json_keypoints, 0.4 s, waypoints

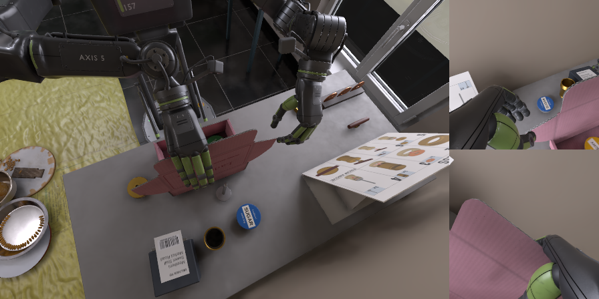R 609 -12 261, 28 0 -96, 96 -1 28, 96, tips 15 -12 123, 21 106 124, 4 106 126, -13 107 122, -28 104 103. L 608 198 265, -1 -43 -90, -100 -1 2, 26, tips 15 -26 124, 21 -67 126, 4 -67 126, -13 -68 122, -28 -70 109. Base. Camera 769 -40 721, -33 18 -92, 38 93 5
{"right": {"points": [576.1, -11.8, 376.8, 553.5, -11.1, 245.5, 665.0, -12.6, 277.5], "thumb": [14.8, -12.4, 122.9], "index": [21.1, 105.7, 124.2], "middle": [3.6, 105.8, 125.7], "ring": [-12.5, 106.5, 121.9], "little": [-27.7, 103.6, 102.6]}, "left": {"points": [609.5, 249.7, 372.8, 584.7, 197.6, 265.1, 630.9, 197.9, 264.2], "thumb": [14.9, -25.9, 124.0], "index": [20.8, -66.9, 125.9], "middle": [4.1, -67.3, 125.5], "ring": [-12.7, -68.3, 122.0], "little": [-27.6, -69.6, 108.9]}, "base": [0.0, 0.0, 0.000]}

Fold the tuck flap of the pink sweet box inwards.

{"right": {"points": [528.4, -11.9, 347.1, 537.3, -11.9, 214.2, 638.1, -13.3, 271.5], "thumb": [14.8, -12.5, 123.3], "index": [21.1, 105.9, 124.2], "middle": [3.6, 105.9, 125.7], "ring": [-12.4, 106.1, 121.8], "little": [-27.8, 104.6, 102.3]}, "left": {"points": [607.7, 249.6, 372.5, 583.3, 197.5, 264.6, 629.3, 198.0, 263.8], "thumb": [15.0, -25.9, 124.0], "little": [-27.8, -69.4, 108.8]}}
